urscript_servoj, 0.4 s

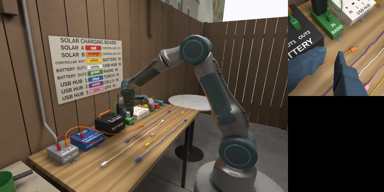R joints -12 22 104 -46 44 -89, 635 0 122, 40 -43 -81, -74 -68 -1, 22. Torso joints 26. Base. Camera -72 662 513, 64 -72 -27, -74 -67 0
servoj([-0.2060, 0.3827, 1.8169, -0.8098, 0.7607, -1.5502])
rq_move(194)
set_torso([0.026])
set_base([0.000, 0.000, 0.0000])

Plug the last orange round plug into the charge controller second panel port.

servoj([0.0412, 0.3730, 1.7554, -0.3889, 0.7543, -1.9067])
set_base([0.000, 0.000, 0.0002])
